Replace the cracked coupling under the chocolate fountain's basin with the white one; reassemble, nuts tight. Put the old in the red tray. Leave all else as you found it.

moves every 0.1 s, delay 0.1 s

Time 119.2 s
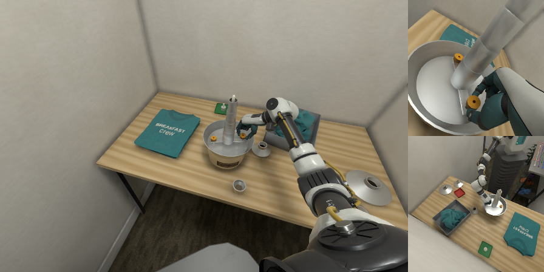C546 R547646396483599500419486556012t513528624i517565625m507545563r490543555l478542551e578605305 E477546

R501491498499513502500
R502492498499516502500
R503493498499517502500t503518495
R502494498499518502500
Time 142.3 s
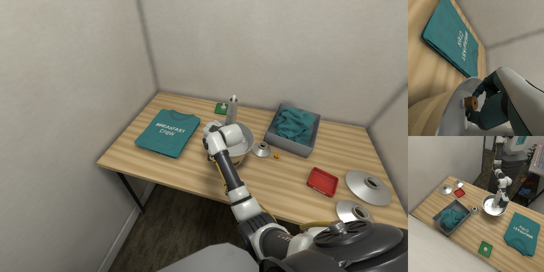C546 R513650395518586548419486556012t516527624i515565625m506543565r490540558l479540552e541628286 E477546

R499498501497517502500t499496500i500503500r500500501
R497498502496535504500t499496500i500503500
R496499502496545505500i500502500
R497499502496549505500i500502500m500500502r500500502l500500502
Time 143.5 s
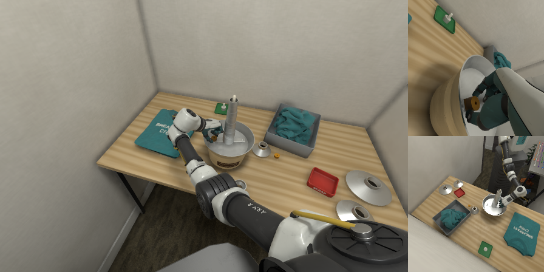C546 R513650396528595490571486569015t514525624i516567626m506543574r490540566l479539560e509605308 E477546

R500498499500499500500t502513497i502487496m500500497r500500497l500500497
R499499498498477498500t502519494i502482494l501500497
R498499497497461496500t502519494m500500497r500500497
R499498496497453494500t502520494i502483494m500500497r500500497l501501497
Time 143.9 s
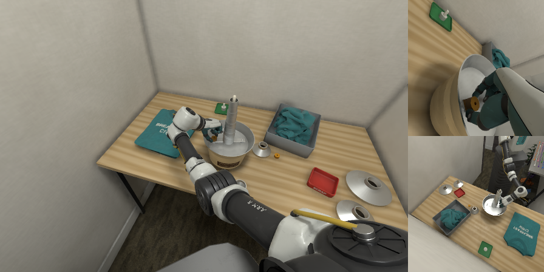C546 R513650396530595493560487579012t515527624i516564625m506543571r490540563l479539557e510608306 E477546

R499498496498450493500m500500497
R500499496499449493500i503482494m500500497r500500497
R500499496501449493500t500519494m500500497r500501497l500500498
R500499495502449494500
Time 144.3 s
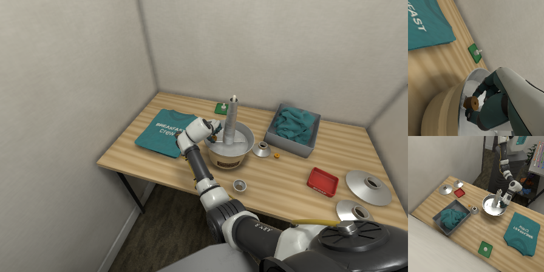C546 R513650396537592514495487599012t516527624i515564625m506543568r490540560l479540554e518621292 E477546

R501498495503449494500m500500497r500501497l500500498
R502498496504451495500
R502498497505455496500t499515496i503484495
R501498498504467497500t499506499i501493499m500500501r500500501
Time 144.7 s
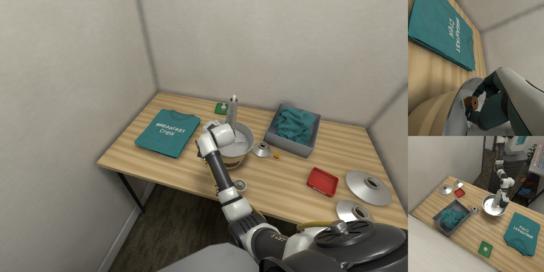C546 R513650396526588540433486573011t516528624i515565625m506543564r490541557l479540552e532628285 E477546

R501498498502481499500t500499500i500501500l500500501
R499498500499505501500t500497500i500503500
R497499502496527503500t500497500i500503500
R496498502496541504500
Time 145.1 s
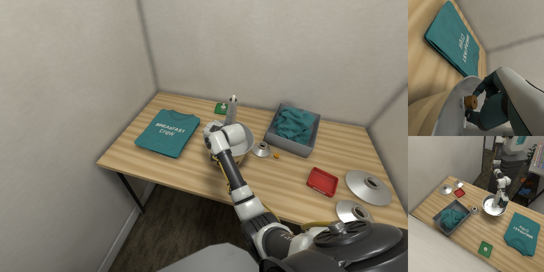C546 R513650396523587543428486568016t516525624i516568625m506543566r490541558l478540553e536628285 E477546

R496498502496548505500
R497498502497551506500t500499500i500501500m500500502r500499502l500500501
R498498503498552507500t499499500i500502500m500500505r500498503l500500503
R500498503500553507500m500500506r500498503
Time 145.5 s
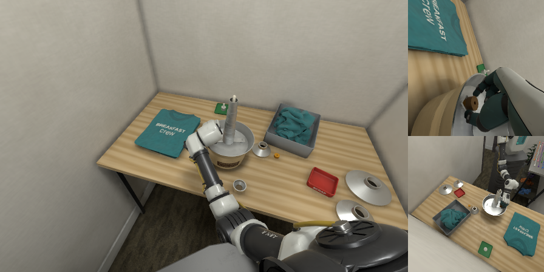C546 R513650396535591521478487597017t516524624i515569625m506543567r490541559l478540554e524626287 E477546

R500498503501553506500t499499501m500500505r500500502l500500503
R500498502502552506500t499504501i500495500m500500504r500501505l501499504
R500497501503549505500t499504500
R501496500503544504500t499506500i499495500
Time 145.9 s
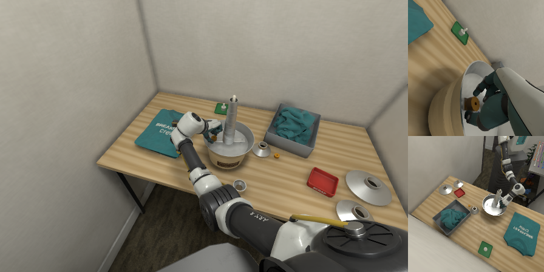C546 R513650396531595494556487582015t515525625i516567626m507543573r490540565l479539559e511611303 E477546

R502496499502529502500t501504499i500497499
R502497499501513501500t502511497i501491497m500500498r500500498l500500498
Rt502518494i502484494m500500497r500500497
Rt502520494i502483495m500500497l501500497
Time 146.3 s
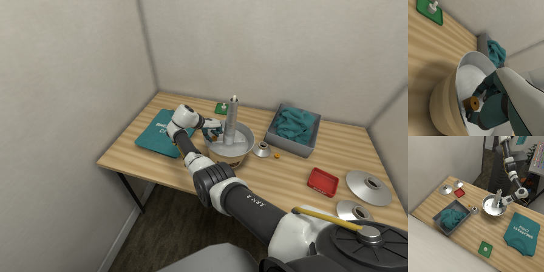C546 R513650396527596489575487565012t515527624i515565625m507543572r490540564l479539558e509603309 E477546

Rt502521494i503483495m500500497r500500497l501501497
Rt501518495i502486496m500500497r500500497
R499497499500498500500t501515496i502488496m500500497l500500498
R498498499499484498500t500509498i500494498m500500497r500500497l500500498
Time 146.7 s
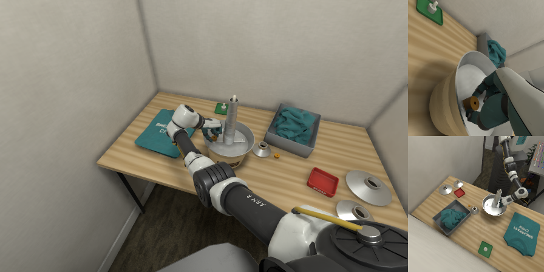C546 R513650396527596489575487565012t515527624i515564625m507543568r491540561l479540555e509604309 E477546

R498498498498468497500m500500497l500500498
R498498496498457495500m500500497r499501497l500501498
R499498496498452494500t501512497i502491498m500500497l500501498
R499499496499449493500t501514497i502489497m500501498
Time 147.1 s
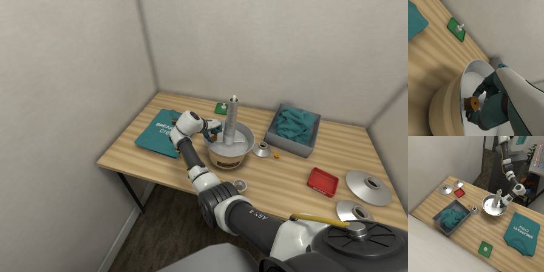C546 R513650396534594499539486591013t515527624i515565625m507543565r490541558l479540553e512614300 E477546

R500498496500448493500t500515496i502487496m500501498r500501499l500501499
R500498495501449493500t500518495i502485495m500501499l500501499
R501499496502449493500t501519494i503483494r500501499
R501499496504450494500t501520494i503482494r500501499
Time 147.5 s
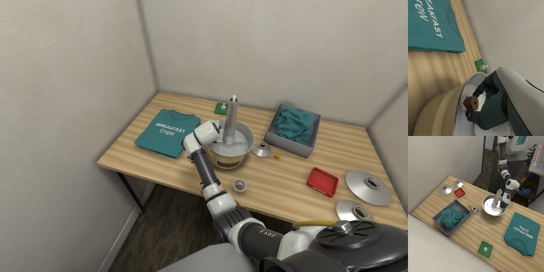C546 R513650396535590524469487594012t515528624i515565625m507544563r490542557l478542551e522625288 E477546

R502498496505452495500
R502498497504460497500t500512497i501490497
R501498498502474498500t500502500i500498500
R500498499500493500500t500498500i500502500r500499500
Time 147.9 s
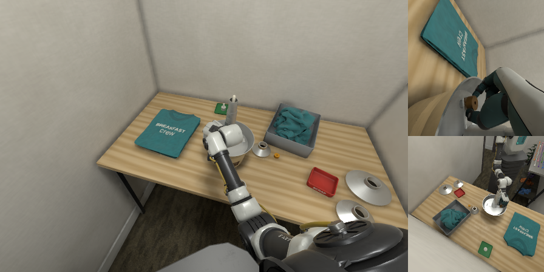C546 R513650396519586546421486559013t515527624i516565625m507545563r490542556l478542551e539628285 E477546

R498498500498517502500t499496500i500503500
R496498502496535504500
R496499502496545505500
R497499502496549506500t500498500i500501500m500499504r500500503l500499503
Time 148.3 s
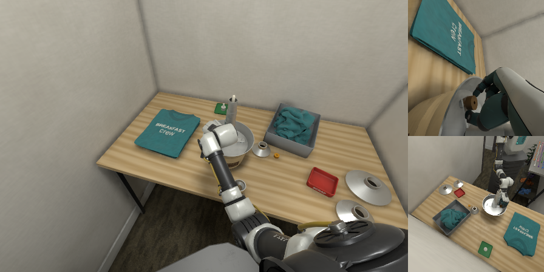C546 R513650396530589535446486583018t515524624i516568625m507545563r490541556l478542551e530628285 E477546

R498499502497551506500i499502500m500500506r500499503
R499498503498552506500m499500507r500499507l501498506
R499498503500553506500i499502500m499500506
R500497502502554507500t500504500i500498500m500499506r500500506l501499505
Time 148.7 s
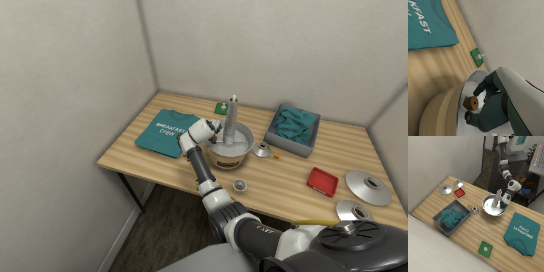C546 R513650396536593507515487598020t515522624i515571625m506544570r490540562l479540556e516620294 E477546

R500497501503551506500t500505500i500496500
R501497501503547505500t500505500
R501497500503537503500t501500500i500496500
R501497499502521501500t500501500i500500501
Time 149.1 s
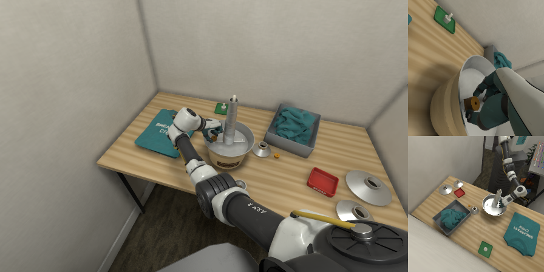C546 R513650396528596490571486569015t514525625i515567625m507543574r490540566l479539559e509605308 E477546

R500498498500499500500t501508498i501495499m500501499r500500499l500500499
R499499498498477498500t502516496i502488496m500500497r500500497l500500497
R498499497497461496500t502521494i502482494
R498498496497453494500i502484495m500500497r500500497
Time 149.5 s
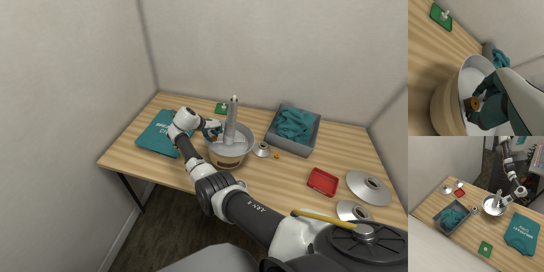C546 R513650396531595493560486579012t515527624i516565625m507543572r490540564l479539557e510608306 E477546

R499498496498450493500t501520494i502484495m500500497r500500497l501501498
R500498496500450493500i503483494m500500497l501501498
R500498496501449493500m500500497r500500497l501501498
R501498496502449493500m500500497r500500497l500500498
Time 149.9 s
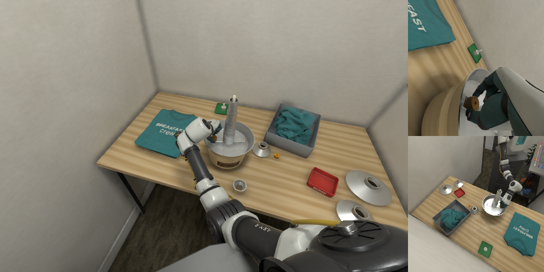C546 R513650396537591518487486598011t516528624i515565625m507543568r490540560l479540555e520624289 E477546

R502498496503449494500
R502498496504451495500m500500497r499501498l500500498
R502498497505454496500t500516495i502485495
R502498498504466497500t500507499i501494499m500500499r500500499
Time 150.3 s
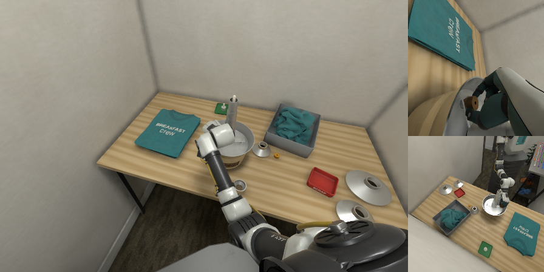C546 R513650396526588540433486573011t516528624i516565625m507544565r490541558l479540553e532628285 E477546

R501497499502481499500t500499500i500501500m500500502r501499501l500500501
R499498500499506501500t499497500i500502500
R497498502497528503500t499496500i500503500r500500501
R495499502496541505500
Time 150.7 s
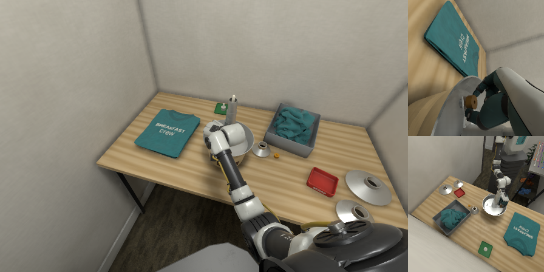C546 R513650395521587545424486563015t516526624i515568625m507543567r491540559l479540553e540628286 E477546

R496498502496547505500t500498500i500501500
R497498503497550506500
R499498503498552507500t500499500m500500502r500500502l500500502
R500499503499553507500i500501500m500500505r500500504l500500503
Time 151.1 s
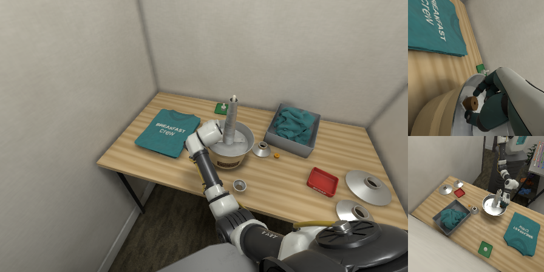C546 R513650396536592518487486598018t516524624i516569625m507543567r491540559l478540554e521624289 E477546

R500498503501554507500t499499500i499502500m499500506r500499504l500500503
R500497502502553506500t499505500i499496500m499500505r499500506l501499505
R500497501503549505500t499505500i499496500
R501497500503544504500i500496500
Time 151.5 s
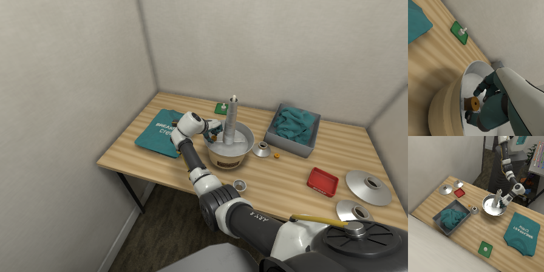C546 R513650396531595494556486582015t515525624i515567625m506543573r490540566l479540559e511611303 E477546

R501496499502528502500t501501500
R501497499501511501500t501507498i501493498m500500499r500500498l500500499
R500498498499487499500t502515496i502486496m500500497r500500497l500500497
R499498498497468497500t503520494i503482494
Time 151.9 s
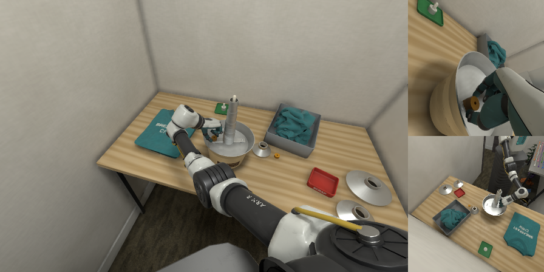C546 R513650396527596489574486566013t514526624i515565625m506543573r490540566l479540559e509604309 E477546

R498498497497456495500i502484495m500500497r500500497l501500497
R498498496498451494500t502520494i503483495m500500497r500500497
R499499496499450493500m500500497l501501498
R499499496500449493500t500519494m500500497r500500497l500500498
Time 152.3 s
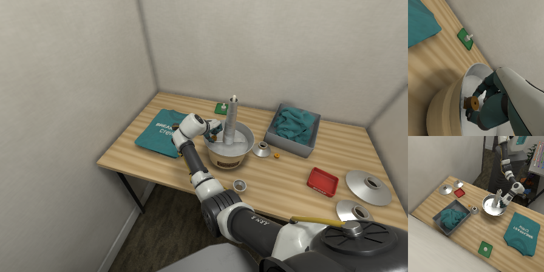C546 R513650396536593505521487597011t516528624i515565625m506543569r490540562l479540556e514617297 E477546

R500499496501449493500m500500497l500500498
R501499496503449494500
R501499496504450494500i502483494m500500497r500501497l500501498
R502499496504452495500
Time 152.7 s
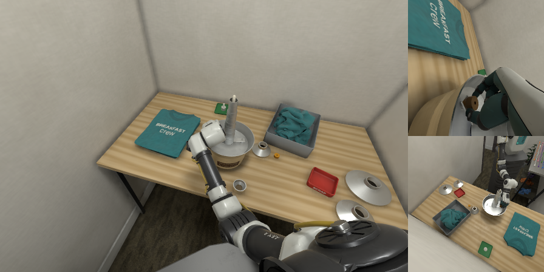C546 R513650396530589535445486583011t516528624i516565625m506543565r490540559l479540553e530628285 E477546

R501498497504460496500t500511497i501489497m500500499r500500499l500500499
R501498498503474498500t500502500i501498500m500500501r500499501l500499501
R500498499501493500500t500498500i501502500m500500502
R498498501498517502500t499496500i500504500r500500502
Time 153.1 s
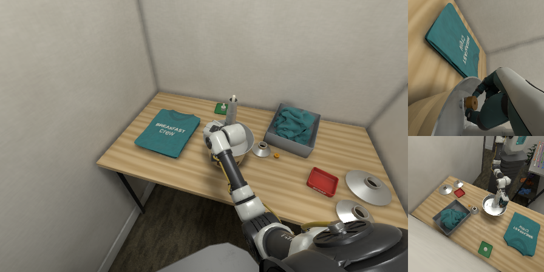C546 R513650395517586548418486556013t517527624i516566625m506543565r490539558l478540553e541628285 E477546

R496499502495535503500i500503500r500500501
R496499502495545505500i500502500
R497499502496549505500
R498499502497551506500t500499500i500501500m500500504r500500502l501500502
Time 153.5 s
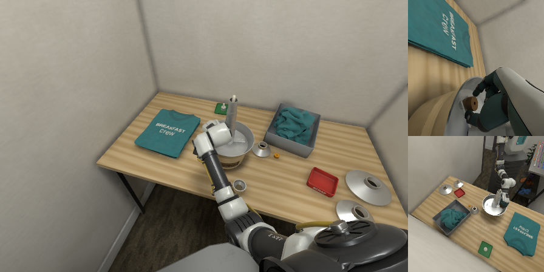C546 R513650396533590528461486591018t515524624i516569625m506543566r490539560l478540554e526626286 E477546

R499498503499553506500i499502500m500500506l501499504
R500498503500553506500m500500506r500501505
R500497502501553506500t500503500i499497500m500501505r500501505l500500504
R501497501503551506500t499504500l500500503
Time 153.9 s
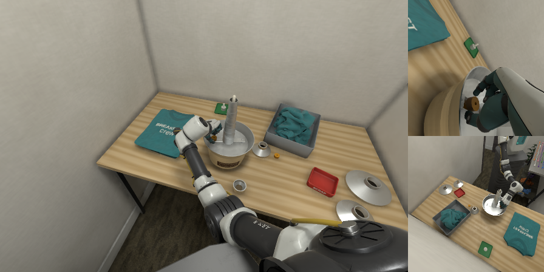C546 R513650396534594501532487594019t515523624i515571625m506543572r490540564l479539558e514617297 E477546

R501497500504548505500i500495500
R501497500503537503500t500503500i500496500m500500501
R501496499502520501500i500496499
Rt501510498i501490497m500500498r500500498l500501498
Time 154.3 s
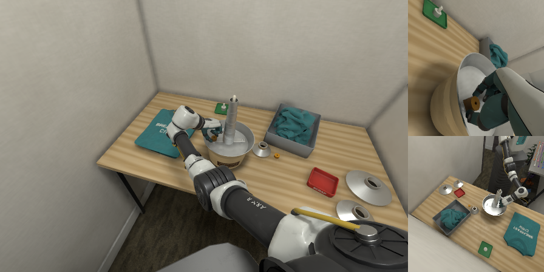C546 R513650396527596489575486565015t514526624i515566626m506544574r490540566l479539560e509604309 E477546

R500498498500501500500t502517496i502485495m500500497r500500497l501500497
R500497498t502517495m500500497l501500497
R500497498500498500500t502520494i503482494m500500497r500500497l501500497
R500498498499484498500m500500497r500500497
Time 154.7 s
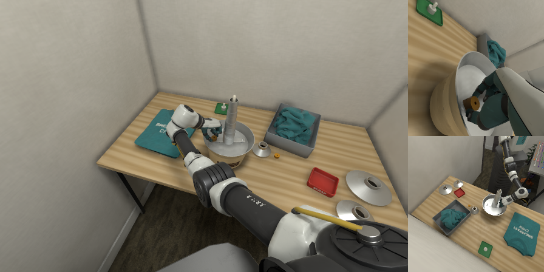C546 R513650396527596489575486565012t515528624i516565625m506544571r490540563l479539556e509604309 E477546

R499498498497468497500m500500497l500500498
R499498497497457495500m500500497r500500497l500500498
R499499496498451494500
R500499496499449493500m500500497r500501497l500501498
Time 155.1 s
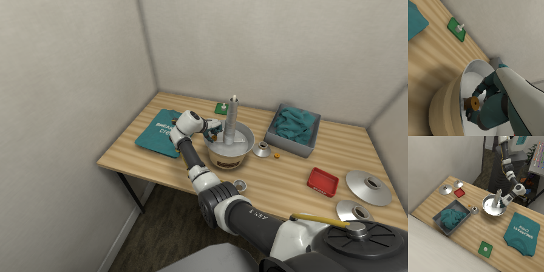C546 R513650396534594499539487591012t516528624i516564625m506544568r490540560l479539554e512613301 E477546

R500499496500448493500
R501499496502449493500m500500497l500501498
R502499496503449493500t500519494r499501498
R502499496504450494500
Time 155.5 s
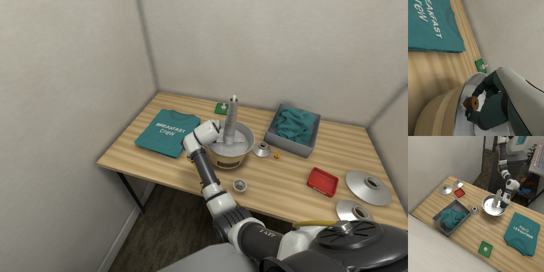C546 R513650396535590524469486594012t516528624i516564625m507544564r491541557l479541552e522625288 E477546

R503499496504452495500m500501498r499501499l500501499
R502498497504459496500t500511497i501489497m500501499r500501500
R502498498503473498500t500502500i500498500m500500501r500500501l500500501
R500498500501493500500t500498500i500501500m500499501l500499501
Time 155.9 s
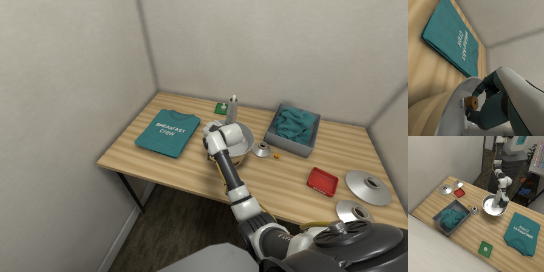C546 R513650395518586547419487557013t517528624i516566625m507545563r490542557l478541551e541628286 E477546

R498498501498517502500t499496500i500503500
R496498502496535504500t499496500
R496498502496545505500
R497498502497549506500i500501500m500500503r500500502l501500502
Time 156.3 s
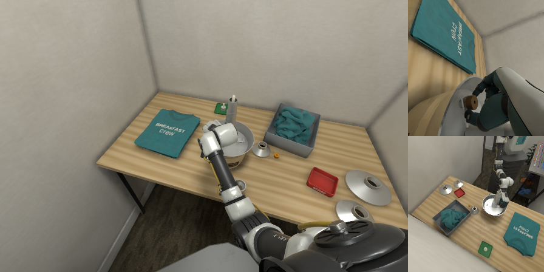C546 R513650396530589534446486583018t516524624i516569625m507544564r490541557l478541552e530627286 E477546

R498498502498551506500t499499500i499502500m500500506l501498503
R498498503499552506500m500499507r500499506l501499505
R499498503500553507500t499499500m500500506
R500498503502554507500t499503500i499497500m500500505r500499506l500500505
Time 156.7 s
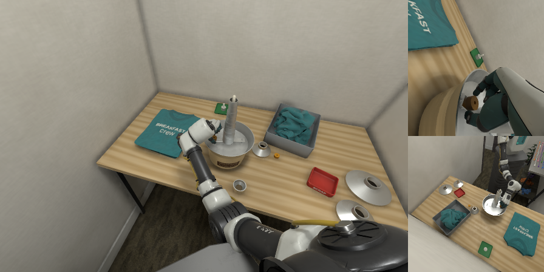C546 R513650396536593510506487599019t515523624i515570625m507543570r490541561l479539556e519623291 E477546

R501497502503551505500t500504500i500495500
R500497501503547504500t500504500i500495500
R501496499503536503500t500501500i500498500
R501496499502520502500t501507498i501494498m500500499r500500499l501500499
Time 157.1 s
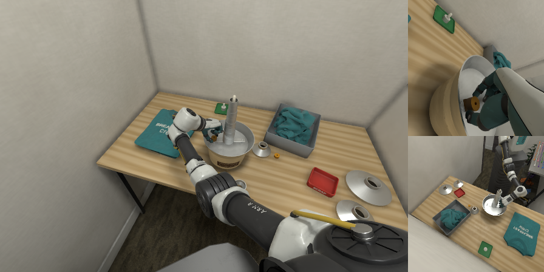C546 R513650396529595491567486573015t514525624i515566626m507543574r490540566l478539560e510609305 E477546

R500498498500499500500t502514497i502487496m500500497r500500497l501500497
R499499498498477498500t502519495i502483494
R498499497497462496500m500500497r500500497l501500497
R498499496497453495500t502520494i503483494m500500497r500500497l501500497
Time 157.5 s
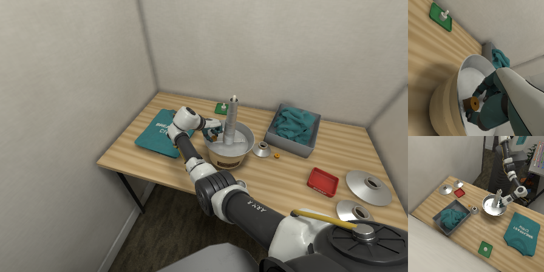C546 R513650396531595493560486579012t515527624i515564625m507543571r490540563l479539557e510608306 E477546

R498499496498450494500m500500497
R499499496500449493500m500500497r500500497l500500498
R500499495501449493500t501519495m500500497r500500497l500500498
R501499495502449493500
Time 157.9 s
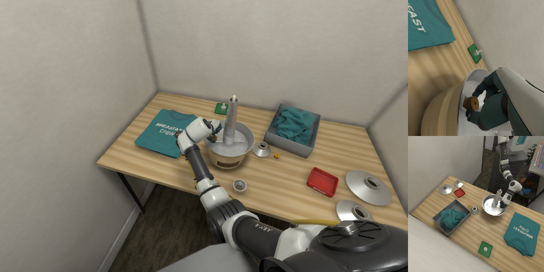C546 R513650396536592518486486598012t515527624i516564625m507543567r490540560l479539554e520624289 E477546

R501499496503450493500m500500497r500501498l500501498
R502499496504452494500
R502499496504455495500t501516495i501485495
R502498497504466497500t500507498i500494498m500500501
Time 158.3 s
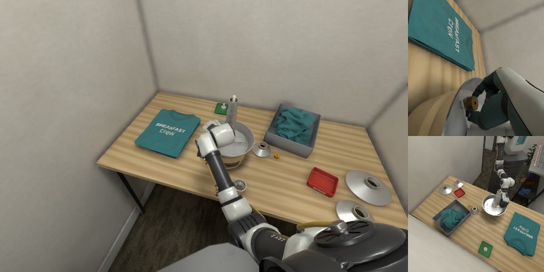C546 R513650396525588541433486573012t515528624i516564625m507544564r490540558l479540552e532628285 E477546

R501498498502482499500t500499500i500501500r500499501l500499501
R500498500499505501500t500497500i501502500
R498498502496527503500t499496500i501503500
R496498502495541504500
